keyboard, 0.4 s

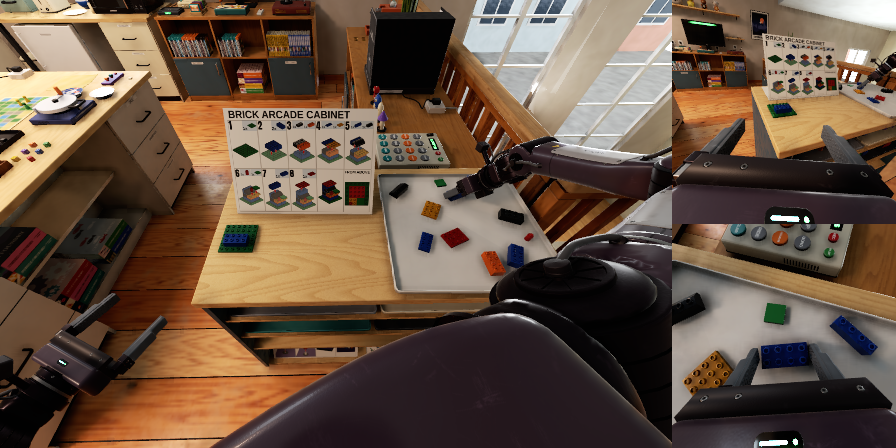R 396 587 607, -20 86 47, 92 0 39, 72. L -379 482 173, 36 19 91, 93 0 -37, 110. Base. Head -31 51. Camera 612, 0 78 63, 100 0 0

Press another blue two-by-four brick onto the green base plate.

R> r1 s1 x19
